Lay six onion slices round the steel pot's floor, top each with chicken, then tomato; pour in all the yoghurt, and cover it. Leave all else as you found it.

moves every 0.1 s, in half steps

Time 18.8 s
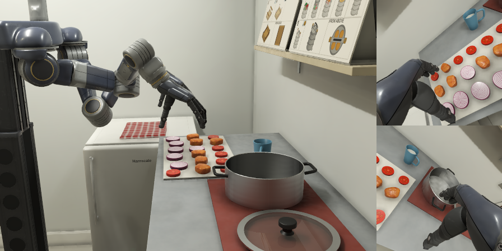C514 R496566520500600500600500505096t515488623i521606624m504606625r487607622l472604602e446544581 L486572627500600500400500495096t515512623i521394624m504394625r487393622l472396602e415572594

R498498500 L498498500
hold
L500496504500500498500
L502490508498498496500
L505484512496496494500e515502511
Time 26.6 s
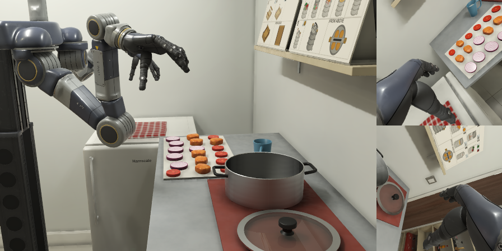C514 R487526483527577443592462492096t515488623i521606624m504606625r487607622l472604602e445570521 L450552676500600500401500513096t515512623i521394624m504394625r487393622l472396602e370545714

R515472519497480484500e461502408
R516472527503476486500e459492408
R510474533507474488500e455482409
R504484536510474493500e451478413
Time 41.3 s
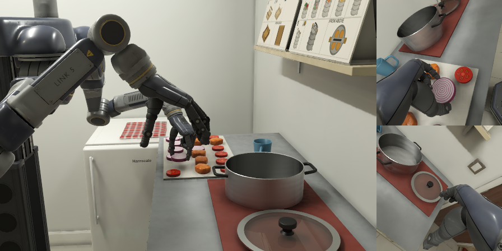C514 R494552432500600500597500522096t515488623i521606624m504606625r487607622l472604602e418545387 L493604565489598486424500565039t515491624i515418625m506456567r490459560l479460555e411577618

L553440448500478500500
L566448437500472500500
L571454434500470500500
L571456432500470500500
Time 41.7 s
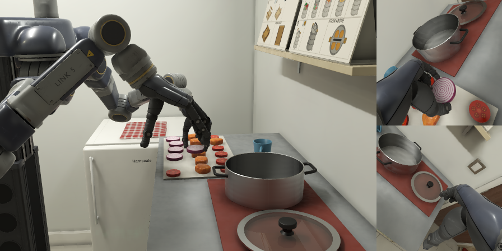C514 R494552432500600500597500522096t515488623i521606624m504606625r487607622l472604602e418545387 L508593552491598485412499548039t515491624i515418625m506456567r490459560l479460555e432574619

L571458432501468498500
L572464430499466498500
L573474426499466498500e605468453
L572484422500466500500e599468443
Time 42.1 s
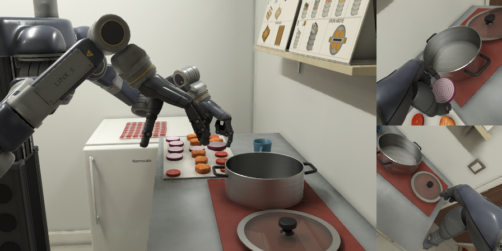C514 R494552432500600500597500522096t515488623i521606624m504606625r487607622l472604602e418545387 L523587538495598483404500528039t515491624i515418625m506456567r490459560l479460555e457568612

L572492422500464500500e593472429
L572500422501464498500e583476420
L572502422501464498500e574472414
L572504422501464498500e566470405
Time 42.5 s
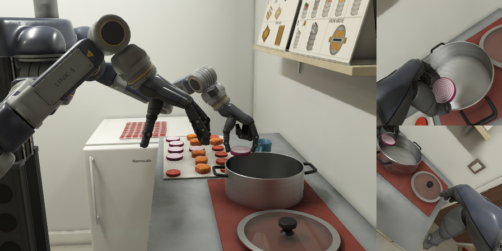C514 R494552432500600500597500522096t515488623i521606624m504606625r487607622l472604602e418545387 L542586518500598482400499499039t515491624i515418625m506456567r490459560l479460555e476561595

L571504423501464498500e558466397
L571504423500464500500e547464390
L569504427500464500500e537458388
L554504442501470498500
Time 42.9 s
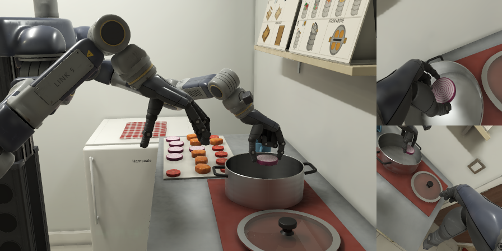C514 R494552432500600500597500522096t515488623i521606624m504606625r487607622l472604602e418545387 L557586501504598483404499473039t515491624i515418625m506456567r490459560l479460555e487553571

L539502462501478498500
L521502485
hold
hold
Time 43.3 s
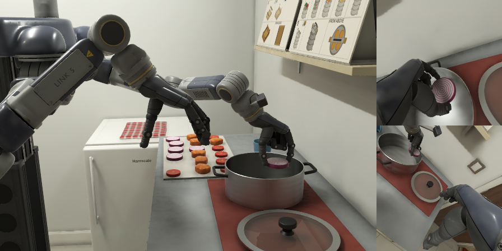C514 R494552432500600500597500522096t515488623i521606624m504606625r487607622l472604602e418545387 L561587497505598484406499467039t515491624i515418625m506456567r490459560l479460555e489549561

hold
hold
hold
hold
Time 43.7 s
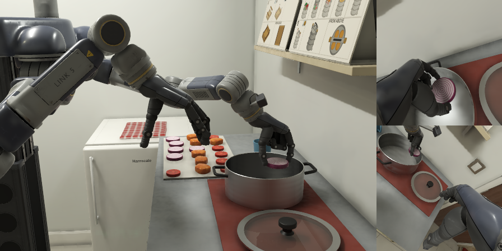C514 R494552432500600500597500522096t515488623i521606624m504606625r487607622l472604602e418545387 L561587497505598484406500467039t515491624i515418625m506456567r490459560l479460555e489549561

hold
hold
L498522499
L501550496
L504574491
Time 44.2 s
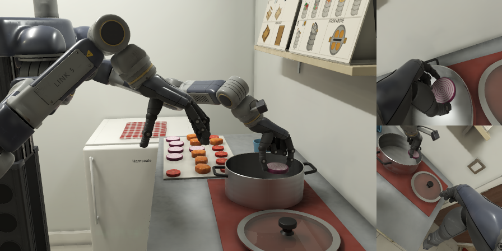C514 R494552432500600500597500522096t515488623i521606624m504606625r487607622l472604602e418545387 L562590497505599484406500467039t515491624i515418625m506456567r490459560l479460555e488552560

L509584490499498498500
L506578491
L503562495
L501542498e497504487
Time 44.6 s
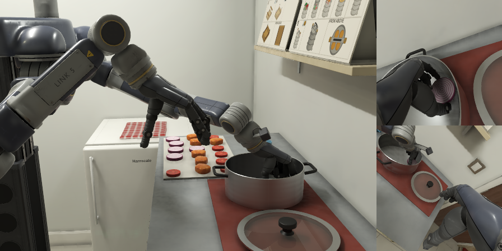C514 R494552432500600500597500522096t515488623i521606624m504606625r487607622l472604602e418545387 L564607494506598483406500466039t515491624i515418625m506456567r490459560l479460555e485557556

L498526499t500496500i500504500
L498510501t500499500i500501500
L498502501500500500500t500501500i500499500
Lt500502500i500498500
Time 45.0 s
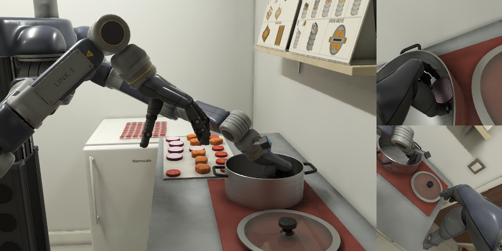C514 R494552432500600500597500522096t515488623i521606624m504606625r487607622l472604602e418545387 L564613494506598483406500466040t515492624i515417625m506456567r490459560l479460555e485557555

Lt500503500i500497500
Lt500504500i500496500
Lt500502500i500496500m500500501r500500501l500500501
Lm500500504r500500502l500500502
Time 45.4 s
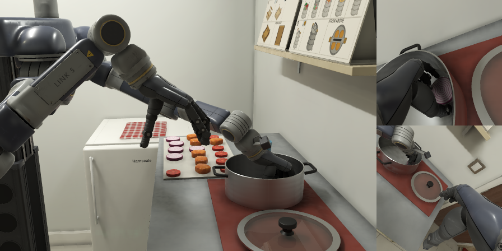C514 R494552432500600500597500522096t515488623i521606624m504606625r487607622l472604602e418545387 L564613494506598483406500466046t515495624i515413625m506456567r490459561l479460555e485557555

Lm500500505r500500503
Lm500500505r499500503l500500502
Ll500500502
Lm500500502r500500502
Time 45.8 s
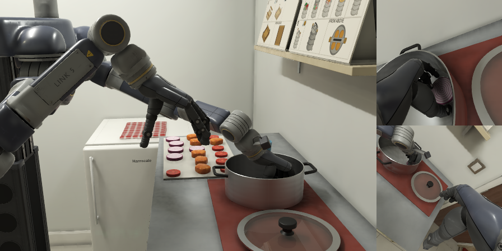C514 R494552432500600500597500522096t515488623i521606624m504606625r487607622l472604602e418545387 L564613494506598483406500466046t515495624i515412625m506457573r490459564l478460557e485557555

Lr500500502
L497494503l500501501
L497472503
L495444505
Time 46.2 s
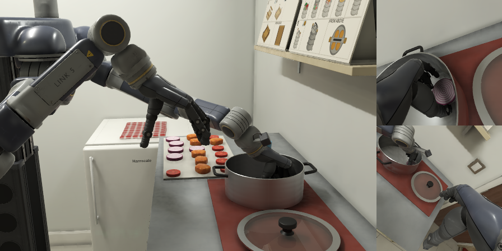C514 R494552432500600500597500522096t515488623i521606624m504606625r487607622l472604602e418545387 L564609494506598483406500466046t515495624i515412625m506457574r490460566l478461559e485557556

L491418510l501500501
L487404519t500502500i500497500
L482398528500504500500
L473408539500508500500t500502500e509478552
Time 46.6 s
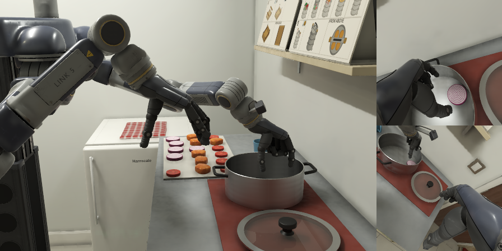C514 R494552432500600500597500522096t515488623i521606624m504606625r487607622l472604602e418545387 L562591498506598483406501467049t515496624i515409625m506457574r490459566l479461560e487553562

L458440557500518500500e498498578
L443476576501530502500e480524602
L436498587501536502500e463538610
L434504586500538500500e450540607
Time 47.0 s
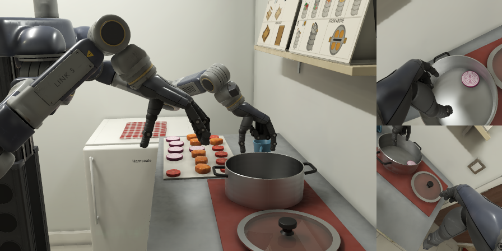C514 R494552432500600500597500522096t515488623i521606624m504606625r487607622l472604602e418545387 L549583515503598483401501489050t515497624i515409625m506457574r490459566l479461560e484556583

L433508584500538500500e441538600
L433508584499538502500e433534592
L435508584499538502500e427532584
L435508584499538502500e420528576
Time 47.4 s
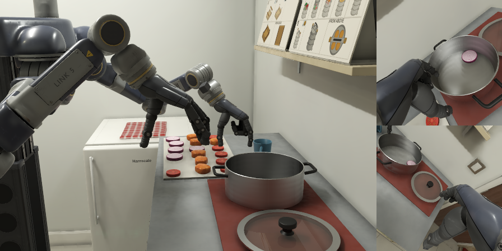C514 R494552432500600500597500522096t515488623i521606624m504606625r487607622l472604602e418545387 L535585533498598483401501517050t515497624i515409625m506457574r490459566l479461560e469564603

L435510584499538502500e415526567
L435512584500536500500e411524557
L433518582500536500500e409522549
L433522582499536502500
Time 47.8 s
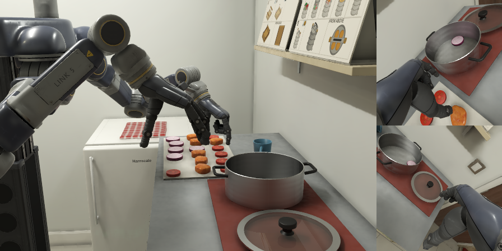C514 R494552432500600500597500522096t515488623i521606624m504606625r487607622l472604602e418545387 L522588548494599484408501540050t515497624i515409625m506457574r490459566l479461560e449569616

L435526582499536502500
L434528580501534502500
L434528580502534501500
L434528580500536500500
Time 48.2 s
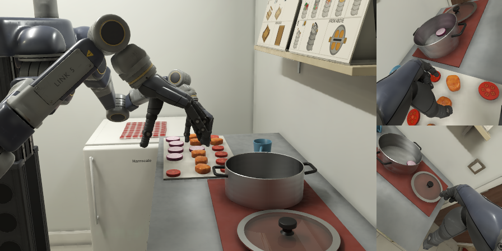C514 R494552432500600500597500522096t515488623i521606624m504606625r487607622l472604602e418545387 L506594568490599486424501565050t515497624i515409625m506457574r490459566l479461560e429574620

L436528580499536502500e433500510
L436528580501534502500e442492510
L436528580502534501500e449492507
L437526577502534501500
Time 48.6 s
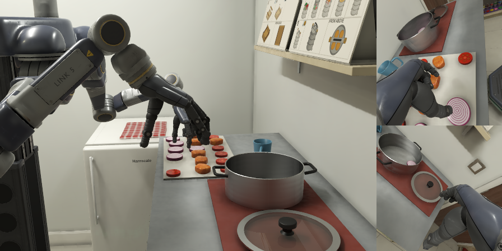C514 R494552432500600500597500522096t515488623i521606624m504606625r487607622l472604602e418545387 L493599583487599489440501580050t515497624i515409625m506457574r490459566l479461560e415574621

L449520561502526501500
L464514542500518500500
L482508522499510502500
hold
